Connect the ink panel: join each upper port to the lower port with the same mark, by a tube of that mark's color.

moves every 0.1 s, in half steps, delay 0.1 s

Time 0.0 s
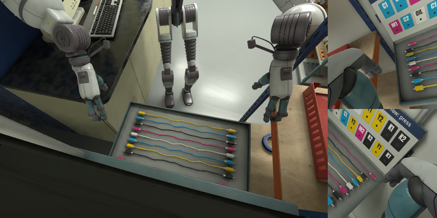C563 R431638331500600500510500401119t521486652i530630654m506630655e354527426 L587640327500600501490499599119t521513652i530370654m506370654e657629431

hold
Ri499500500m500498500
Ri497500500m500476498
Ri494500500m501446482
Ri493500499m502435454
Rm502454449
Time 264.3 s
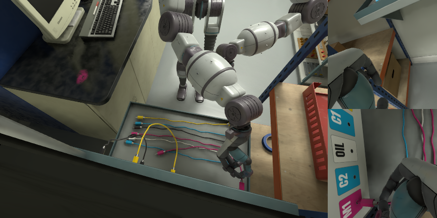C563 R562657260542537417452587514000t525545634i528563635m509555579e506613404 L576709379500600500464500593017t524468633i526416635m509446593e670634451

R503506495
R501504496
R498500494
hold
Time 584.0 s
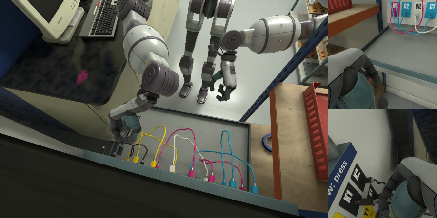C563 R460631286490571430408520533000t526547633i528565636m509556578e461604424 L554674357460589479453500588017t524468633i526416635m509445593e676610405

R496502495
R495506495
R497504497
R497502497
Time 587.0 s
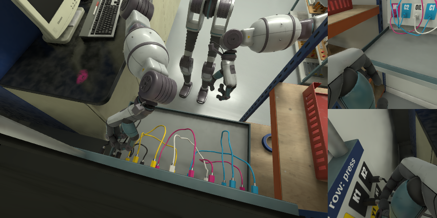C563 R458632280490570429408520533000t526548632i528565636m509556578e466601420 L554673358460589478453500588017t524468633i526416635m509445593e676610405

R500502500
R499504502
R499502504
R499502504
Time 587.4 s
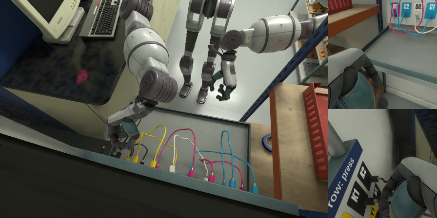C563 R459632281490570430408520533000t526548633i528565636m509556578e465602421 L554674358460589479453500588017t524468633i526416635m509445593e676610405

hold
Rt502523486i505477482
Rt503526484i506475480
hold
Rt502522486i505478483m500499501
Rt500508494i502494492m500499506
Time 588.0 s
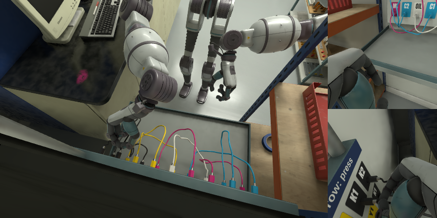C563 R459632282490571430408520533000t526548633i528564636m509556578e465602421 L554674358460589479453500588017t524468633i526416635m509445593e676610405

R498500499t499491500i499513498m500499511
Rt498484502i497519499m500502509
Rt498482503i496520501m500500508
R500500500t499489501i498510501
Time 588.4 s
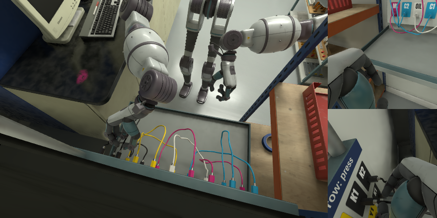C563 R458633282490571430408520533010t525537634i526579635m509556589e465602421 L554674358460589479453500588017t524468633i526416635m509445593e676610405

Rt500498499i500502500
hold
hold
hold
hold
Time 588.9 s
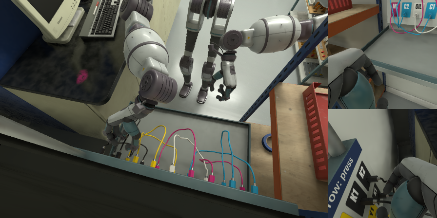C563 R458633281490571430408520533017t524532633i526585635m509555592e465602421 L554674358460589479453500588017t524468633i526416635m509445593e676610405

R501496502
R502492506i500499501
R506484513
R510478520
R515470533500496500500
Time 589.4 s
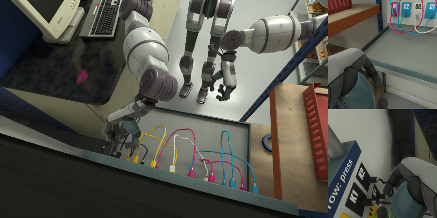C563 R459631283490571430408520533017t524532633i526584636m509555592e464602422 L554674358460589479453500588017t524468633i526416635m509445593e676610405

R522466550502492499500
R530470571502486499500i500500499e449528547
R538478585504480499500e440532560
R543488596506474498500e438536569
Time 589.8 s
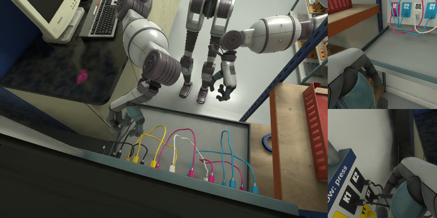C563 R464625293494571430406520528017t524532633i526584636m509555592e457607429 L554674358460589479453500588017t524468633i526416635m509445593e676610405

R546494597506470498500e442536574
R544498600506468498500e444530574
R546498597506468498500e447524571
R546496593506468498500e454518565
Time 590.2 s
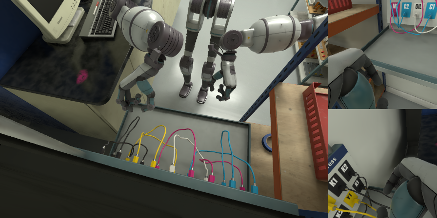C563 R473623313508573432402520510017t524532633i526584635m509555592e444614443 L554674358460589479453500588017t524468633i526416635m509445593e676610405

R551492586508468498500e460512557
R556482568508466498500e469502538
R565474546508464498500e478494517
R571466526508462498500e489486497
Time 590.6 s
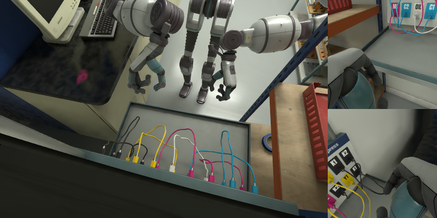C563 R484621331522575438403520489017t524532633i526584635m509555592e436616455 L554674358460589479453500588017t524468633i526416635m509445593e676610405

R576460512508460498500e495480483
R576456506508460498500e499476475
R577460508508460498500e503478472
R574458506506462498500e505478472
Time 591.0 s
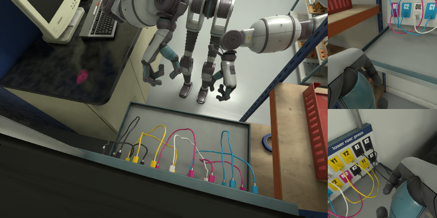C563 R500613336538578450409521464017t524532633i526584635m509555592e435613452 L554674358460589479453500588017t524468633i526416635m509445593e676610405

R568462506506464498500
R551470505504474499500
R532482504504482499500
R515494502
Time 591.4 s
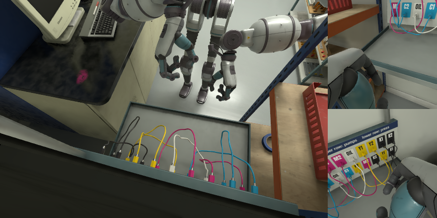C563 R514605338548580463420523444017t524532633i526584635m509555592e436609446 L554674358460589479453500588017t524468633i526416635m509445593e675610405

R504496499
hold
hold
hold
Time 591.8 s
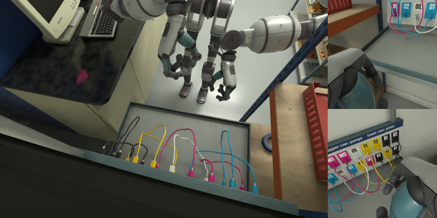C563 R515604339550580466422524442017t524532633i526584635m509555592e437608445 L554674358460589479453500588017t524468633i526416635m509445593e676610405

hold
hold
hold
hold
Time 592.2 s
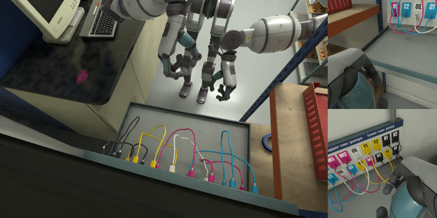C563 R516604339550580466422524442017t524532633i526584635m509555592e437608445 L554674358460589479453500588017t524468633i526416635m509445593e676610405

hold
hold
hold
hold
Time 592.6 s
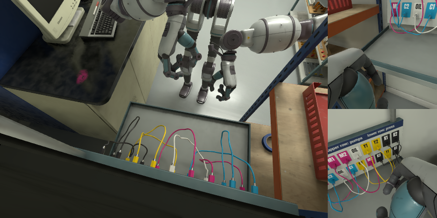C563 R516604339550580466422524442017t524532633i526584635m509555592e437608445 L554674358460589479453500588017t524468633i526416635m509445593e676610405

done
